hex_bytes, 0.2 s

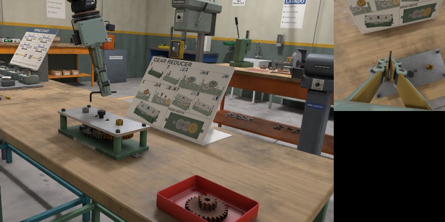R -206 197 1050, 24 97 11, 42 0 -91, 4. Base. Camera 356, 2 24 97, 100 -7 0

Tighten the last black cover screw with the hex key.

7F28D27F586380366DFFD800800800
